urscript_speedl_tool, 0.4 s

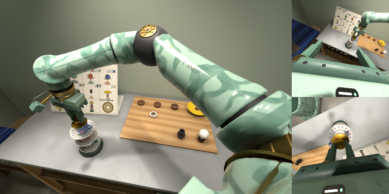R -266 389 334, -1 100 0, -96 -1 29, 27. L -416 129 -14, -7 53 84, 100 -1 9, 110. Base. Head -39 40. Camera 597, 0 64 77, 100 0 0

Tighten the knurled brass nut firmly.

speedl(in_tool([0.000, 0.000, 0.000, 0.00, 0.00, 0.01]), a=5) # right
rq_move(163) # right
speedl(in_tool([0.000, 0.000, 0.000, 0.00, 0.00, 0.00]), a=5) # left
rq_move(0) # left
set_base([0.000, 0.000, 0.000])
set_head([0.00, 0.00])
